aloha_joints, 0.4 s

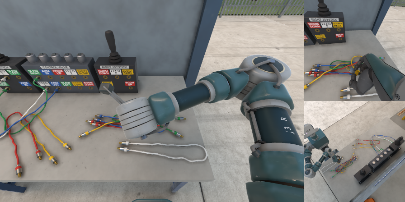R joints 96 21 -92 135 -121 96 -26, 392 83 134, 9 48 -87, 85 -49 -18, 3, tips 18 34 106, 18 58 108, 6 45 62, -10 43 55, -23 42 50. Torso joints 661. Base. Head 0 47. Camera 133 -2 522, 68 0 -73, 0 -100 0
[1.675, 0.370, -1.599, 2.353, -2.113, 1.677, -0.455, 0.03, 0.018, 0.034, 0.106, 0.018, 0.058, 0.108, 0.006, 0.045, 0.062, -0.010, 0.043, 0.055, -0.023, 0.042, 0.050, 0.661, 0.000, 0.000, 0.000, 0.000, 0.821]

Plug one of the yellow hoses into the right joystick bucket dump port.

[1.676, 0.356, -1.600, 2.343, -2.111, 1.681, -0.454, 0.00, 0.020, 0.045, 0.101, 0.022, 0.045, 0.100, 0.006, 0.046, 0.061, -0.010, 0.044, 0.055, -0.022, 0.043, 0.050, 0.661, 0.000, 0.034, 0.000, -0.001, 0.821]
